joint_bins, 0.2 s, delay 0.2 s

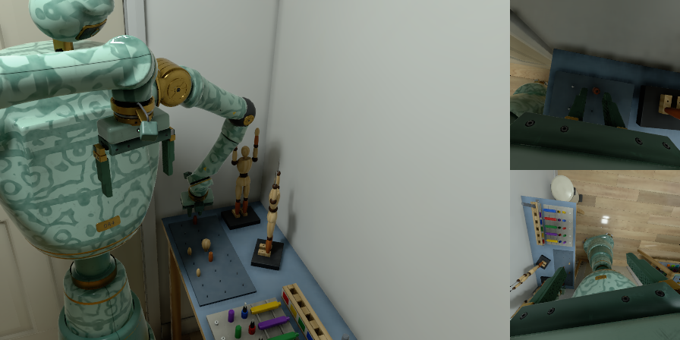R joints 123 17 -93 101 -94 110 -132, 347 -18 646, 0 1 -100, 0 -100 -1, 110. L joints -1 66 -103 92 22 -39 74, -138 450 70, -35 15 -93, 38 93 0, 28. Torso joints 514. Base. Camera 965 -336 1080, -61 60 -51, 67 74 7

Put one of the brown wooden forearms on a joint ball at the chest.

128 128 128 128 128 128 128 255 128 128 128 128 128 128 128 66 128 128 128 128
